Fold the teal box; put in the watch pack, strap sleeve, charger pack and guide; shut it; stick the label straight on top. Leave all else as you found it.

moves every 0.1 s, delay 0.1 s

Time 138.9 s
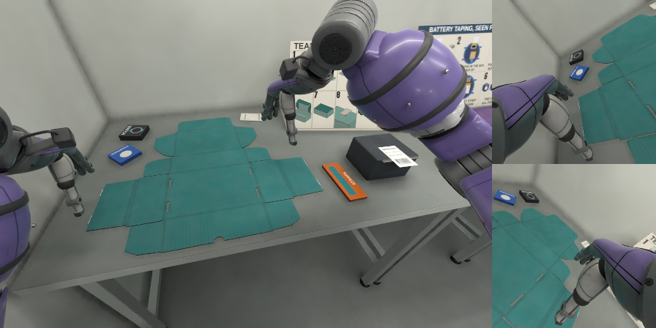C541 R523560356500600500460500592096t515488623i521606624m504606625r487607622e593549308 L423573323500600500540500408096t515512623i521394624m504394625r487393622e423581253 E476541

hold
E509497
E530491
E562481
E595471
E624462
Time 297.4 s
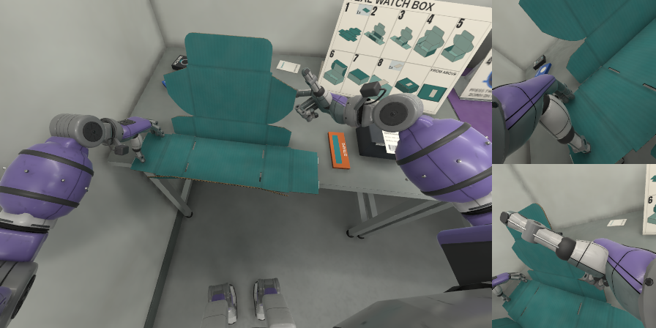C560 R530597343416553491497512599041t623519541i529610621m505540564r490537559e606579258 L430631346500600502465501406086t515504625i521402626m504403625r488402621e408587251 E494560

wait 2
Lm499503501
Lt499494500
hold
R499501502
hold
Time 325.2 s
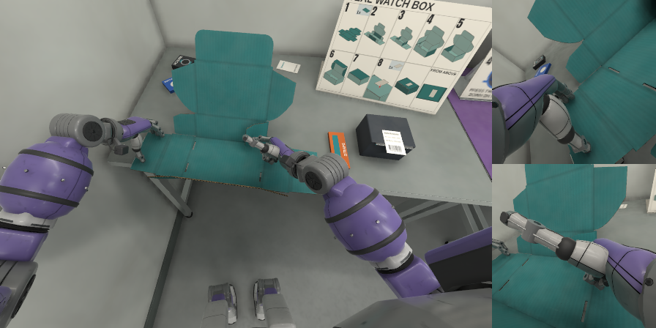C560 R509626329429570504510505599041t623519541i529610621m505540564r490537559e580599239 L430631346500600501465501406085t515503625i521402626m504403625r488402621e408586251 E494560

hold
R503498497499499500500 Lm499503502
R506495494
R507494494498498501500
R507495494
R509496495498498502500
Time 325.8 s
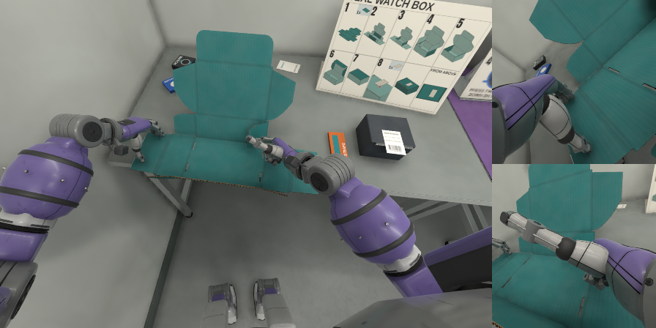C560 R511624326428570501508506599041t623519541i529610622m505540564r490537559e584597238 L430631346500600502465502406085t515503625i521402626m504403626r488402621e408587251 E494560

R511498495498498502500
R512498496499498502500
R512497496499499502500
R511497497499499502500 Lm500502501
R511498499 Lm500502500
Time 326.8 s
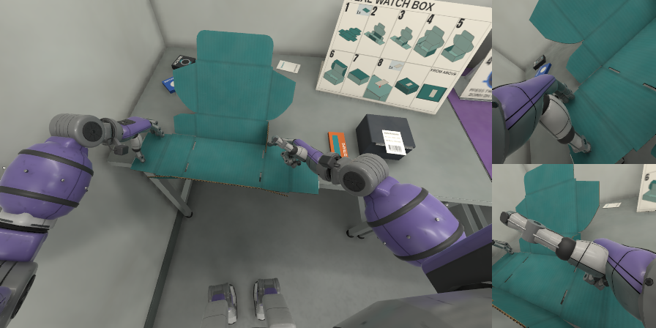C560 R525621323425566497504509600041t623519541i529610621m505540564r490537559e599588236 L430631346500600502465501406085t515503625i521402626m504403625r488402621e408587251 E494560

hold
R500500501
Lt501495500
Lm499502501
hold
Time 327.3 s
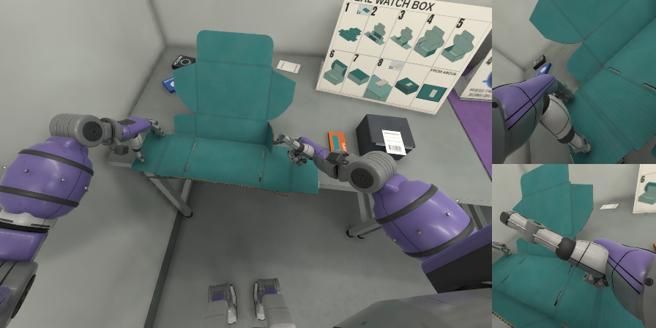C560 R527621324425566497504509599041t623519541i529610621m505540564r490537559e600587236 L430631346500600502465501406086t515503624i521402626m504403625r488402621e408587251 E494560

R498500501
R493501502500501500500
R487502503 Lt501494501
R486502502500501500500
R487502501500501499500 Lt501493502
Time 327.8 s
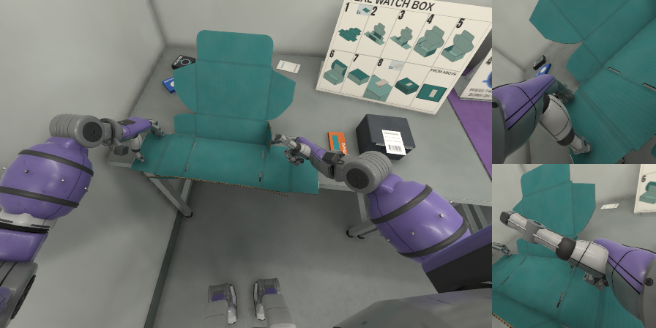C560 R524621325425566498505509599041t623519541i529610621m505540564r490537559e597589237 L430631346500600502465502406086t515504624i521402626m504403625r488402621e408587251 E494560

R487501500 Lt501492502
R487501500501501498500
R488503502
R487504503501502499500
R488504504501502499500
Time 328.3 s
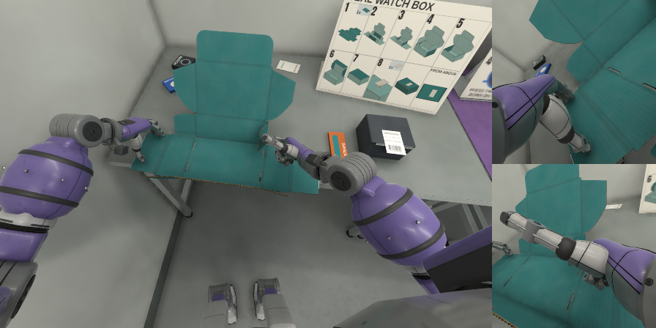C560 R518622325427568500507508599041t623519541i529610621m505540564r490537559e590594237 L430631346500600502465501406085t515503625i521402626m504402625r488402621e408587251 E494560

R488504504501501498500
R489505505502501498500
R490505506502502499500
R491505506501502499500 Lt501493501
R491505506501502498500
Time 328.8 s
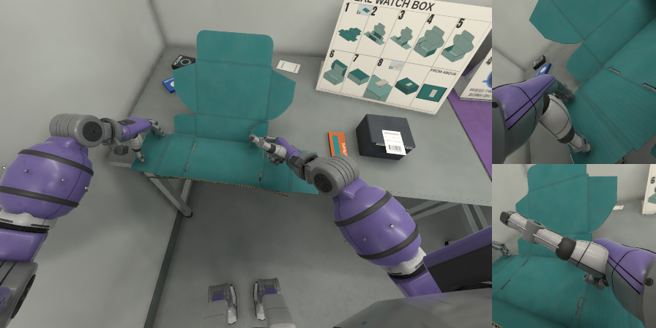C560 R512624327428570504510505599041t623519541i529610621m505540564r490537559e583598237 L430631346500600502465501406085t515503625i521402626m504402625r488402621e408586251 E494560

R492506507
R494506507502501499500
R494505507502502500500 Lt501494501
R494505507501502500500
R494506509501502500500
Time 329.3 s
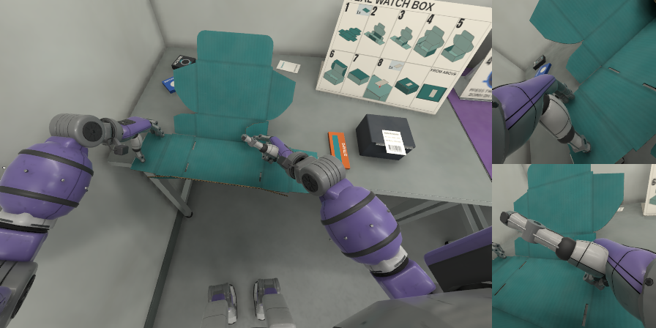C560 R508627330430571508514502599041t623519541i529610621m505540564r490537559e577600238 L430631346500600502465501406085t515503625i521402626m504403625r488402621e408586251 E494560

R495508510 Lt501495500m500503501
R497505507501501499500
hold
R499501501500500500500
hold
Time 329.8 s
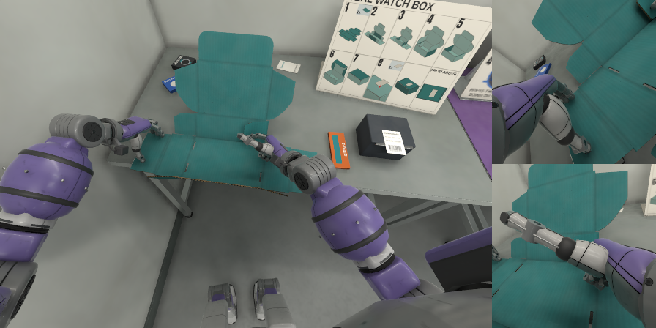C560 R507629334430571511516500599041t623519541i529609622m505540564r490537559e573601239 L430631346500600502465502406086t515503624i521402626m504403625r488402621e408587251 E494560

hold
R500500501
Lt501493502
hold
Lt501492502
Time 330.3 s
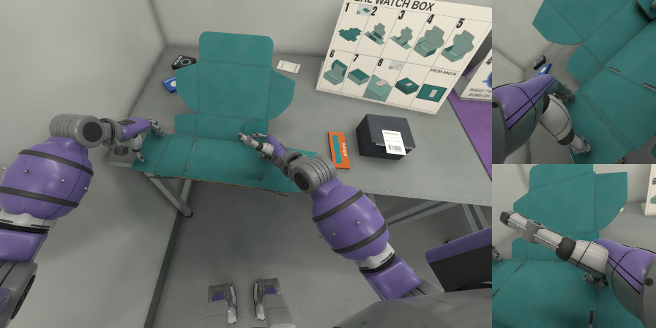C560 R507629334430571511516500599041t623519541i529609622m505540564r490537559e573601239 L430631346500600502465502406085t515503624i521402626m504403625r488402621e408587251 E494560

hold
Lt501493501
hold
R499501502
R499502503 Lm499503502
R499502504
hold
R499501502 Lt501494500m499503501
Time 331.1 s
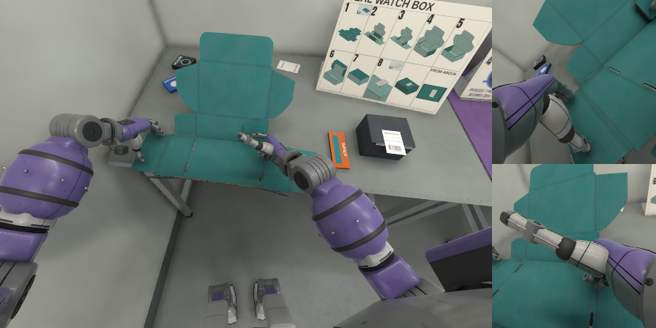C560 R507629335430571511516500599041t623519541i529609622m505540564r490537559e573602240 L430631346500600502465502406085t515503625i521402626m504403626r488402621e408587251 E494560

hold
hold
Lt501494501
Lm499503500
hold
R500500501
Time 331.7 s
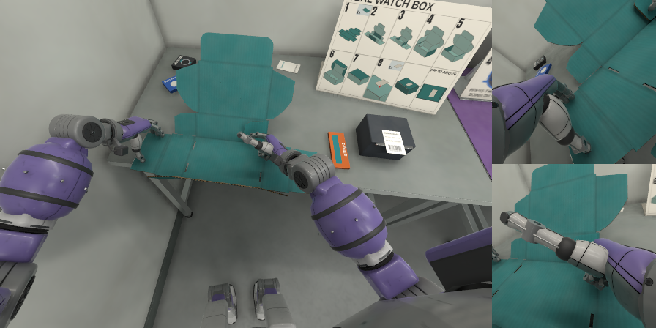C560 R506629335430571511516500599041t623519541i529609622m505540564r490537559e573602240 L430631346500600502465502406085t515503624i521402626m504403626r488402621e408587251 E494560

R502497497499499500500 Lm499502501
R505493493498498501500
R507491491498497501500 Lt501493501
R507490491498497502500
R508491492498497502500 Lt501493501
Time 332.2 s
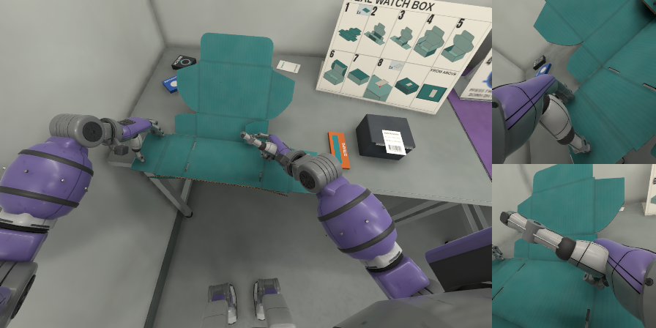C560 R509626331429570508513502599041t623519541i529609622m505540564r490537559e579600239 L430631346500600502465502406085t515503624i521402626m504403625r488402621e408587251 E494560

R510493493497497502500 Lm500502501
R511494495497497503500 Lt501492502
R512495496498498503500
R513495498498498503500
R514495499498498502500 Lt501492501
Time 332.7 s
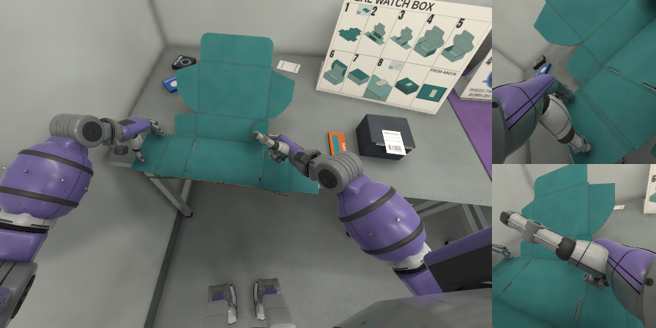C560 R514622328426567502508506599041t623519541i529610622m505540564r490537559e586596238 L430631346500600502465501406085t515503625i521402626m504403625r488402621e408586251 E494560

R515495500499498502500
R515496500499498503500
R515498501499498503500 Lt501493501
R515499504498498503500
R515500505499498504500e519485507 Lm499503501
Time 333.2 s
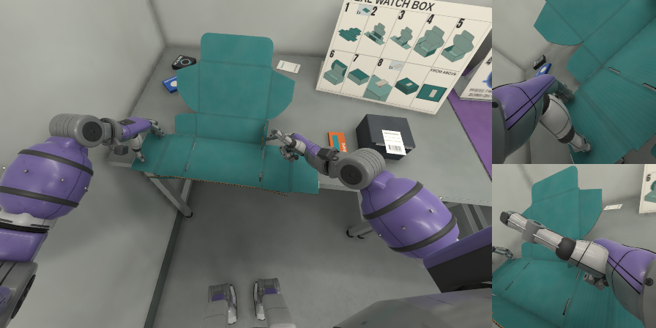C560 R523620327422563498504509600041t623519541i529610621m505540564r490537559e598589240 L430631346500600502465501406085t515503625i521402626m504402625r488402621e408587251 E494560

R516500506499498504500 Lt501494501
R517498508499499503500
R517496511499499503500
R518496512499499503500 Lt501494500
R519495513500499503500 Lt500495500m500503500
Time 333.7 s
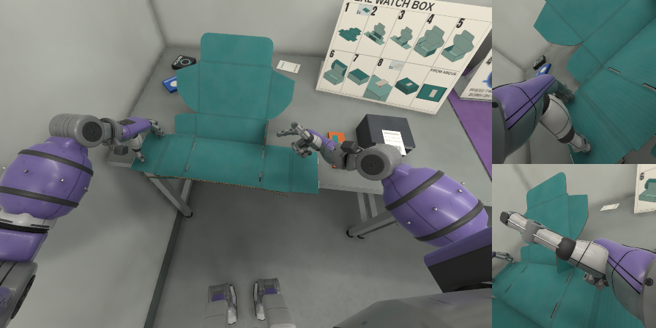C560 R531618330419558495501510599041t623519541i529610621m505540564r490537559e605582243 L430631346500600502465502406085t515503625i521402626m504403625r488402621e408587251 E494560

R519495513500498503500
R518495514499498503500
R514494517
R509494519500500501500
R507493521 L500510497
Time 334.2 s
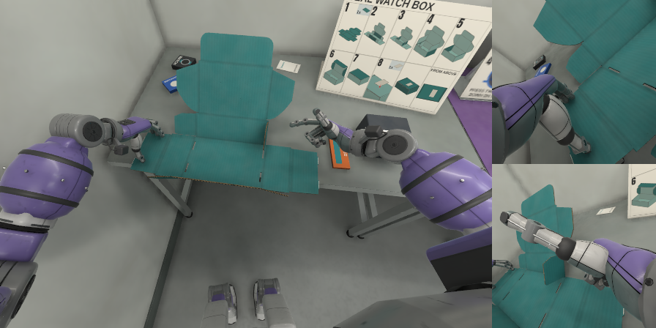C560 R541615338416554492498511599041t623519541i529610621m505540564r490537559e608579249 L430631346500600501465501406086t515504624i521402626m504403625r488402621e408587251 E494560

R506494521 Lm500503501
R506494521
R506494521 Lt501494502m500503502
R507494521 L500511497
R507494521 Lt501493502
